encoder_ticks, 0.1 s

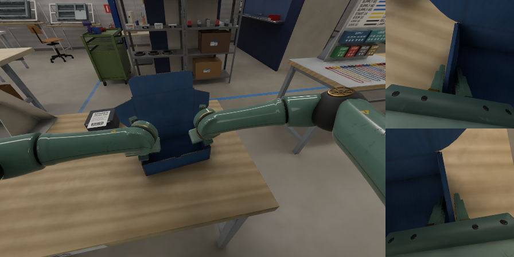R joints 96 29 -109 98 73 -79 -84, 586 -136 888, 53 -6 -85, 13 -98 15, 20. L joints 89 24 -100 100 79 -101 -61, 554 108 890, 50 18 -85, 11 -98 -14, 22. Torso joints 304. Base. Head -11 42. Camera 159 -15 1346, 73 -14 -67, -18 -98 0
3145,2374,805,3161,2880,1153,1090,20,3062,2316,913,3183,2943,894,1350,22,304,0,0,2048,1928,2529

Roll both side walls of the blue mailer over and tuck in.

3132,2366,801,3139,2868,1164,1079,15,3051,2304,901,3155,2929,907,1337,14,303,0,0,2048,1929,2530
